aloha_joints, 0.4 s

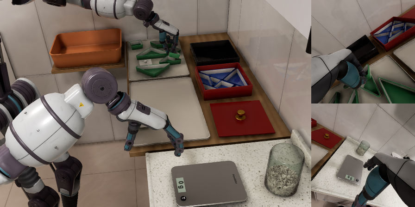R joints 34 35 -35 121 28 -85 31, 597 -122 204, 0 0 -100, 97 26 0, 119, tips 21 -14 152, 30 130 154, 6 130 155. L joints -38 51 34 110 40 -51 31, 363 694 83, -1 2 -100, -89 -46 0, 0, tips 21 -50 152, 26 -67 154, 9 -55 79. Torso joints 569. Base. Camera 899 -774 864, -32 75 -58, 93 36 -6
[-0.670, 0.883, 0.591, 1.916, 0.691, -0.885, 0.536, 0.00, 0.021, -0.050, 0.152, 0.026, -0.067, 0.154, 0.009, -0.055, 0.079, 0.585, 0.611, -0.607, 2.104, 0.497, -1.482, 0.549, 1.00, 0.021, -0.014, 0.152, 0.030, 0.130, 0.154, 0.006, 0.130, 0.155, 0.569, 0.000, 0.000, 0.000]

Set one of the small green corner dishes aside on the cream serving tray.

[-0.600, 0.987, 0.431, 1.903, 0.765, -0.784, 0.439, 0.00, 0.024, -0.067, 0.146, 0.028, -0.050, 0.147, 0.009, -0.055, 0.079, 0.586, 0.612, -0.605, 2.108, 0.497, -1.484, 0.550, 1.00, 0.021, -0.014, 0.152, 0.030, 0.130, 0.154, 0.006, 0.130, 0.155, 0.568, 0.000, 0.000, 0.000]
